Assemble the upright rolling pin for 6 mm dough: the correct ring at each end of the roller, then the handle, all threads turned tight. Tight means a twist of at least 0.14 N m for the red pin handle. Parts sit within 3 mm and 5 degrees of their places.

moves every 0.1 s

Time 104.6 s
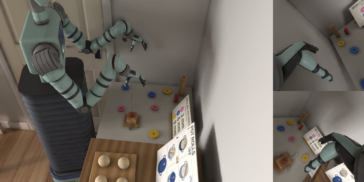C544 R496731504500600500598500518081t513490603i518589604m503590605e429740475 L501740602500600500401500483081t513510603i518411604m503411605e416735602

R499498500 L499498500
B498497495
L499499500 B493489482
B487479466
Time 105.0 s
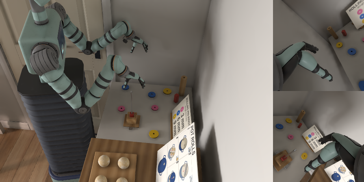C544 R494731498499600499599501514081t513490603i518589604m503590605e427740472 L502741596500600499401499487081t513510603i518411604m503411605e417735599

B481470452
R496499491 B477464442
B474460436
B474460436
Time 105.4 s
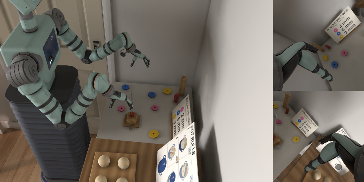C544 R476731459500600500600500496081t513490603i518589604m503590605e408740449 L502740553500600500400500505081t513510603i518411604m503411605e420735575

B477464441
B481471452
B487479466
B493489483
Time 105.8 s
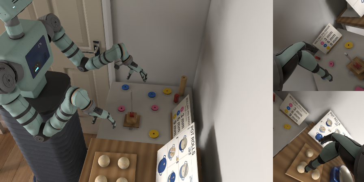C544 R460731435500600500599500483081t513490603i518589604m503590605e389740432 L498739525500600500402500518081t513510603i518411604m503411605e419735556

hold
hold
hold
hold
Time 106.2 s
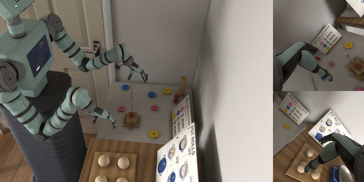C544 R461731436499600500598501483081t513490603i518589604m503590605e388740431 L499740526500600500402500518081t513510603i518411604m503411605e419735554

hold
hold
hold
hold
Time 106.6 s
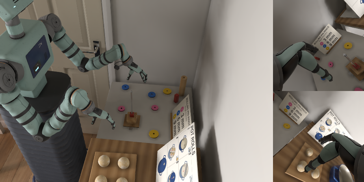C544 R460731435500600500598500483081t513490603i518589604m503590605e388740431 L498740525500600500402500518081t513510603i518411604m503411605e419735554

hold
R500500501 L500500501
R499504500e500503483 L499504500e498506493
R498512500e501508471 L498512500e497515487
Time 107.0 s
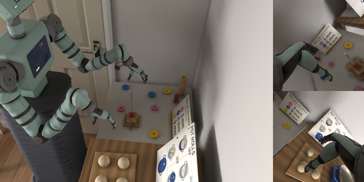C544 R461733436500600500598500483081t513490603i518589604m503590605e388740427 L499742526500600500402500518081t513510603i518411604m503411605e419736553

R498520499e501517479 L498520499e497522486
R499524499e500522492 L499524499e497525487
R500524500e499523498 L499524500e497524488
R500520501e501522500 L499520501e499522489
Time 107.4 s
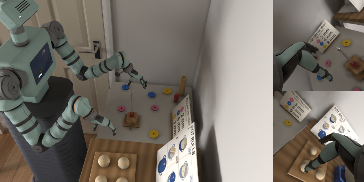C544 R461744435500600500598500483081t513490603i518589604m503590605e387749422 L499753525500600500402500518081t513510603i518411604m503411605e417747548

R499518501e503521501 L499518501500500500500e500521489
R498518501e503520497 L499517501e500521488
R499518500e503518488 L499518500e499521487
R499517500e504518489 L499517500e499520485
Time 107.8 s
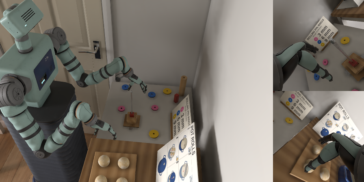C544 R460753435500600500598500483081t513490603i518589604m503590605e388758419 L499762526499600500402500518081t513510603i518411604m503411605e416756543

R499512500e507520499 L499512500e501518482
R499505500e508514503 L499504500e501511482
R499499501 Le500502489
hold
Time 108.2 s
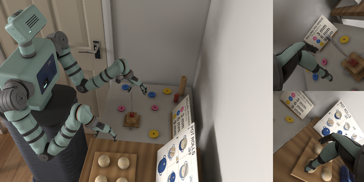C544 R461755435500600500598500483081t513490603i518589604m503590605e390764420 L499764525500600500402500518081t513510603i518411604m503411605e416761536

hold
hold
hold
Lm500502500
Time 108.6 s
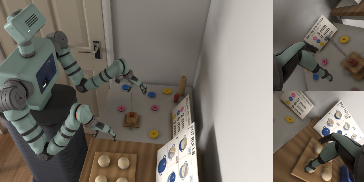C544 R460755435500600500598500483081t513490603i518589604m503590605e390764419 L499764526500600500402500518081t513510603i518411604m503411605e416761536

Li498500500m500517498
Li496500500m500540486
Li496500500m501548466
Li497500500m502536461
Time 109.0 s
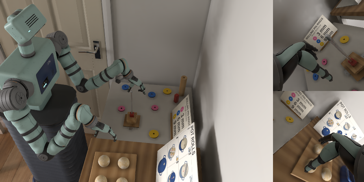C544 R460755435500600500598500483081t513490603i518589604m503590605e390764419 L499765526500600500402500518065t513510603i514411604m504455585e416761536

Lm502516470
hold
Lm500501495
Lt500499500i500501500
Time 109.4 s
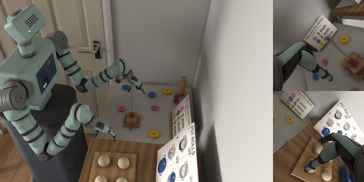C544 R460756435500600500598500483081t513490603i518589604m503590605e390764419 L499765526500600500402500518061t513511603i513411604m505464563e416761536

L500500506499497500500t500496501i499504501e501502506
L501502513498493500500t500495501i499505501e501504513
L502505520497488500500t500492501i500507501e501506521
L502507526495484500500t500485503i500515503m500500499e500507527
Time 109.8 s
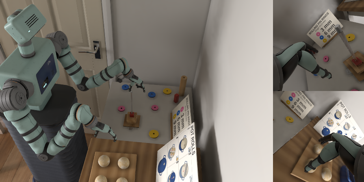C544 R460756435500600500598500483081t513490603i518589604m503590605e390764419 L500767532500600496400500504050t513504605i513418605m505464563e416763541

L503507529495483500500t500496500i500504500m500499500e500506530
L503508529495483500500t500491501i500509501m500500499e499505531
L503508529495483499500t500506499i500494499m500500501e498504531
L502508529496482499500t500501500i500500499e497503531
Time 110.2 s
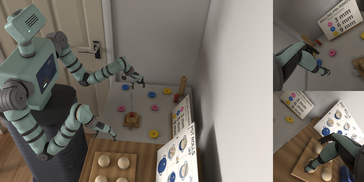C544 R460756435500600500598500483081t513490603i518589604m503590605e390764419 L501770545502599489403500477043t513499606i513423606m505464562e416765554

L501508528496482498500t500504499i500495499e496502530
L500509527495483498500e494502529
L498509527495483498500e493501528
L495510525496483498500e490501522
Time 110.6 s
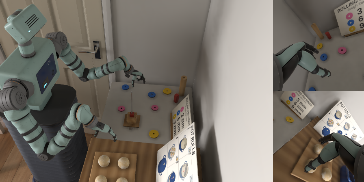C544 R460755435500600500598500483081t513490603i518589604m503590605e390764419 L502775556509598483412500452046t513501605i513420605m505464563e413766567

L493511524496482497500e487504511
L491511523496482497500e485506503
L489511521497483497500e484506501
L487511520497483497500e482504508
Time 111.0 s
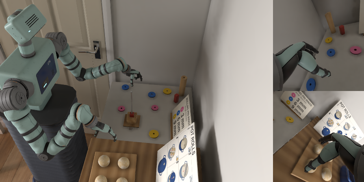C544 R460755435500600500598500483081t513490603i518589604m503590605e390764420 L498781566518597481428500430046t513501605i513420605m505464563e406768570

L484513520497482496500e480504509
L482514518497482496500e479505502
L481514517498483496500e479504503
L481514517498483496500e479503507
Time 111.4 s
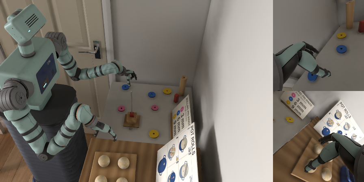C544 R460755435500600500598500483081t513490603i518589604m503590605e390764419 L491787575529594483450500414046t513501605i513420605m505464563e397770573

L480515517498483496500e480503504
L480515517498482496500e480502505
L480515517499482496500e482501504
L481515517499483496500e483501501
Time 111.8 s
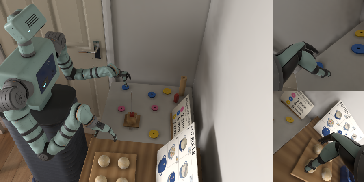C544 R460755435500600500598500483081t513490603i518589604m503590605e390764419 L483794583539592490475500403046t513501605i513420605m505464563e388771575

L482515516499483495500e485500503
L483516515500482495500e487501500
L484517514500483496500e490501497
R499499500 L486518513500484496500e493500499
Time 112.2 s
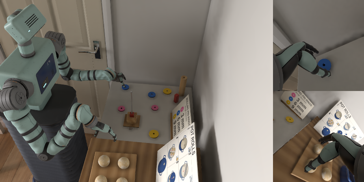C544 R460755435500600500598500483081t513490603i518589604m503590605e390764419 L476802590547588500501500400046t513501605i513420605m505464563e382771575

L490515510501486496500e497500499
L495511506501490497500
L498506502500495499500
hold
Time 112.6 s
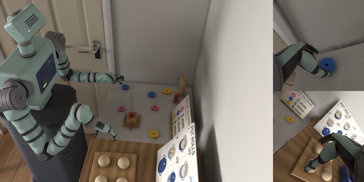C544 R460756435500600500598500483081t513490603i518589604m503590605e390764419 L474807592549587507513500401046t513501605i513420605m505464563e381771574

L499499500
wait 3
L499498500
L499497500
hold
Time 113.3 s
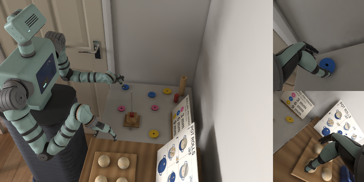C544 R460756435500600500598500483081t513490603i518589604m503590605e390764419 L474806592549587507513500401046t513501605i513420605m505464563e381771574

hold
L503505500
L506510500
L506511500
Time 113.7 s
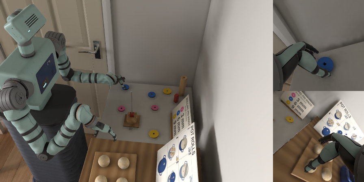C544 R460756435500600500598500483081t513490603i518589604m503590605e390764419 L476810592549587507513500401046t513501605i513420605m505464563e383771574

L504511500
L501510500
L500507500
L499503500
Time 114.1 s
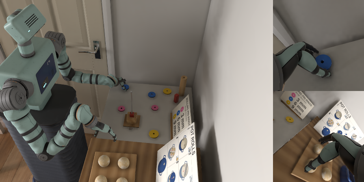C544 R460756435500600500598500483081t513490603i518589604m503590605e390764419 L477813592550587507513500401047t514501605i513420605m505464563e384771574

hold
L500503500t498500500
Lt497500500
L500502500t497497500i499503500
L500500500t498495500i499505500
L500498500
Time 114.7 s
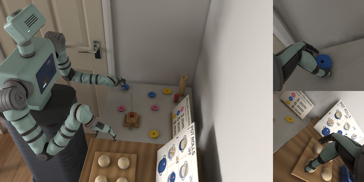C544 R460756435500600500598500483081t513490603i518589604m503590605e390764419 L477813592549587506513500401045t514500605i513421605m505464563e384771574

Lt498495500i499506500
Lt499495500i500505500
Li500505500
Lt499495500i500505500
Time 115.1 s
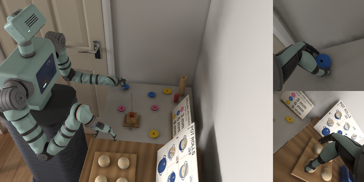C544 R460756435500600500598500483081t513490603i518589604m503590605e390764419 L477813592549587507513500401038t514496604i513427605m505464563e384771574

Li500505500
Lt499496500i500505500
Lt499496500i500505500
Lt499497500i500503500m500500499
Lt500490500i501510500m500500498
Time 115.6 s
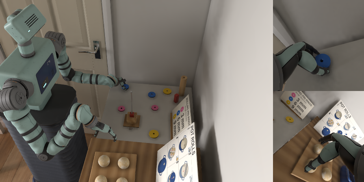C544 R460756435500600500598500483081t513490603i518589604m503590605e390764419 L477813592549587507513500401035t513494604i513430605m505464563e384771574

Lt500483499i501516498m500500497
Lt500481498i501518497
Lt500480498i501518497m500500497
hold
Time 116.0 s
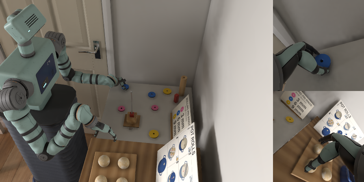C544 R460756435500600500598500483081t513490603i518589604m503590605e390764419 L477813592549587507513500401032t514493605i513432605m505463560e384771574

Lm500500497
hold
hold
L499486498m500500497e500500502
L500472495500502500500
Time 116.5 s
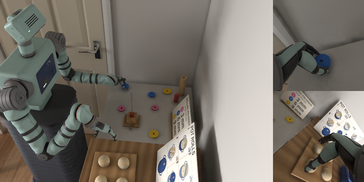C544 R460756435500600500598500483081t513490603i518589604m503590605e390764419 L477809591549587506513500401032t513493605i513432605m505463556e384771574

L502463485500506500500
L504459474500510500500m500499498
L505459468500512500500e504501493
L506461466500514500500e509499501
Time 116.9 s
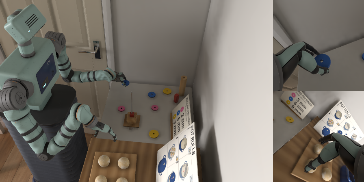C544 R460756435500600500598500483081t513490603i518589604m503590605e390764419 L479792580550587498497500400033t513493605i513432605m505462553e384772571

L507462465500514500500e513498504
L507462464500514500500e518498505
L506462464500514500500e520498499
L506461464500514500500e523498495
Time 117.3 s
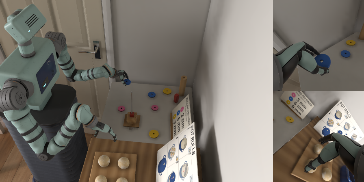C544 R460756436500600500598500483081t513490603i518589604m503590605e390764419 L482776564548587488476500403033t513493605i513433605m505462553e391771572

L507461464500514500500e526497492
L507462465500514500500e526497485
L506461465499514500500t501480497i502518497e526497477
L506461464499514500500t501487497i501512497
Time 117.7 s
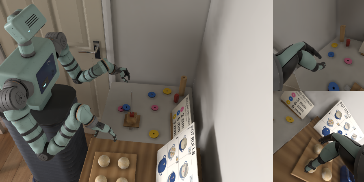C544 R460756435500600500598500483081t513490603i518589604m503590605e390764419 L485759548544587478456500410004t514473603i514450603m505462553e403769565

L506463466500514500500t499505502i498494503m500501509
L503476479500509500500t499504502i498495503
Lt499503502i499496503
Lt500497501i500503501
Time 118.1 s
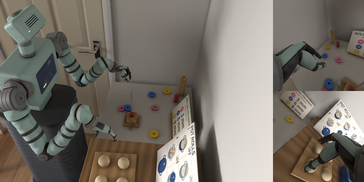C544 R460756435500600500598500483081t513490603i518589604m503590605e390764419 L486751540542587474447500415007t513475604i513447605m505464562e410767556

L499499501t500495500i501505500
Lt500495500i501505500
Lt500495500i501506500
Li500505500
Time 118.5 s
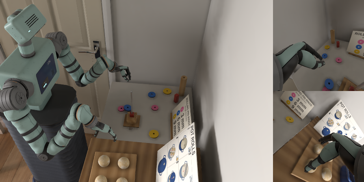C544 R460756435500600500598500483081t513490603i518589604m503590605e390764419 L486751540542587474447500415000t513469604i514453606m505463562e410767556

Lt499496500i500506499
L498500501t499502500i499499500
L497510501500499502500t500509500i499489500
L497521500501498503500t500514500i499483500
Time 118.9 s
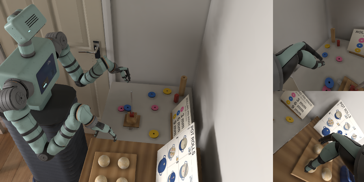C544 R460756435500600500598500483081t513490603i518589604m503590605e390764419 L486755540540588474448499415002t513472605i513451606m505463562e409768557

L496528500501497504500t500518500i499480500
L496531501500497505500t500519500i500480500e488504511
L495532501500497505500t500520500i500481500e490503511
L495533500500497505500t500516500i500485500e490503508
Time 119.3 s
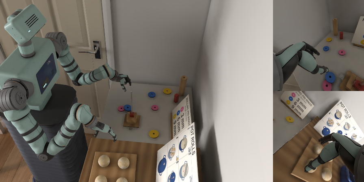C544 R460756435500600500598500483081t513490603i518589604m503590605e390764419 L484769540535591477452496412036t513494605i513427606m505463562e404770561

L496532500500497505500e491502507
L496532500500497505500e492501506
L496532500499497505500e493501506
L496532500499498504500
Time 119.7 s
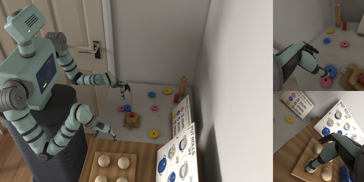C544 R460756435500600500598500483081t513490603i518589604m503590605e390764419 L483785540529593478456492410046t513501605i513421606m505463562e400770564

L496530501500498503500
L497527501500498502500
L498525500
L498524500500500501500e500500509
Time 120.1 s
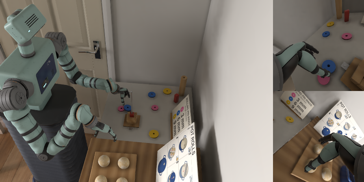C544 R460756435500600500598500483081t513490603i518589604m503590605e390764419 L482798540527594479459492409046t513501605i513421606m505463562e398771566

L498521500e501499508
L499516501e501499505
L499508501499500500500e501499503
L499501500e501500501
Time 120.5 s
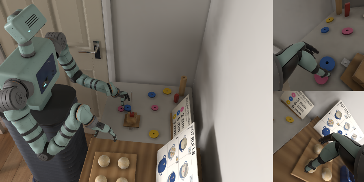C544 R460756435500600500598500483081t513490603i518589604m503590605e390764419 L481804540526594479459491409046t513501605i513421606m505463562e398770569

Le501500500
hold
L500500500
L502505499
L505511497500499500500
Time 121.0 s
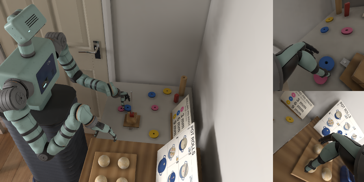C544 R460756435500600500598500483081t513490603i518589604m503590605e390764419 L482805540526594478459491409046t513501605i513421606m505463562e398770569

L504513497
L502511498
L501509500
L500507500
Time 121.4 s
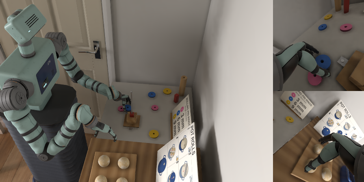C544 R460756435500600500598500483081t513490603i518589604m503590605e390764419 L484811539526594479459491409046t513501605i513421606m505463562e400770568

L499503500
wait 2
L499499500t500499500i500501500
Lt500496500i500503500
hold
Li500503500
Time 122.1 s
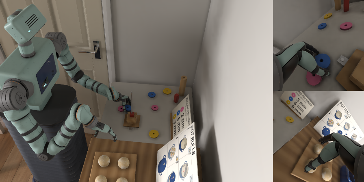C544 R460756435500600500598500483081t513490603i518589604m503590605e390764419 L484812539526594479459491409042t513498605i513423606m505463562e400770568

Lt500501500i500499500
Lt500496500i500504500m500500499
Lt500489500i500511500m500500497
Lt501482499i501518499
Lt501483499i501517499m500500497
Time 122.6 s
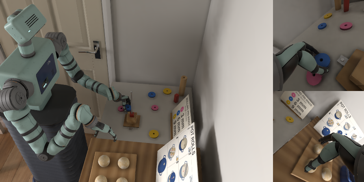C544 R460756435500600500598500483081t513490603i518589604m503590605e390764419 L484812539526594479459491409031t513491605i513430606m505463560e400770568

Lt500505499i500495499m500500503
Lt500507499i500493499m500500503
Lt500508499
Lt500504500
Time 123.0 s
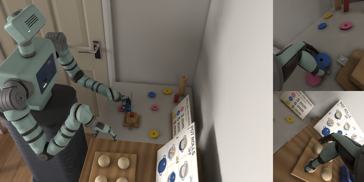C544 R460756435500600500598500483081t513490603i518589604m503590605e390764419 L484812539526594479459491409041t513497604i513424605m505463562e400770568

Lt500501500i500500501
Lt500495500i500505500
Lt500494500i500507500
Lt500494500i500505500
Lt500496500i500506500
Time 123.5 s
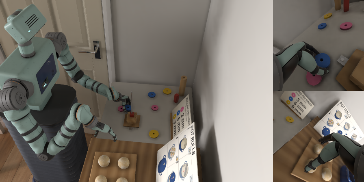C544 R460756435500600500598500483081t513490603i518589604m503590605e390764419 L484812539526594479459491409034t513493604i513429605m505463562e400770568

Lt500500501i500506500
Lt500495500i500507500
Lt501487499i501512499m500500497
Lt501479498i501516498
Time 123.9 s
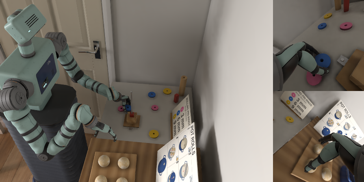C544 R460756435500600500598500483081t513490603i518589604m503590605e390764419 L484812539526594479459491409032t513493605i513432605m505463562e400770568

Lt501481498
Lt501480497i502519497m500500497
Li502519497
Lm500500497
hold
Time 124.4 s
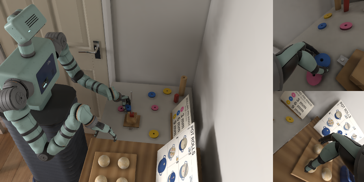C544 R460756435500600500598500483081t513490603i518589604m503590605e390764419 L484812539526594479459491409031t513491604i513432605m505463557e400770568

L499496500m500500498
L500486500e502499501
L500475499500501499500m500500498
L500463496500505498500
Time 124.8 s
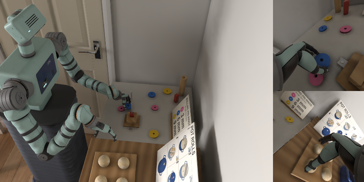C544 R460756435500600500598500483081t513490603i518589604m503590605e390764419 L484807538527594478459491409031t513491604i513432605m505463555e400770568

L501454494500509498500e503500499
L502450493500511497500m500499498e507498500
L502450491500512496500e509498498
L502450491500512496500e511497496
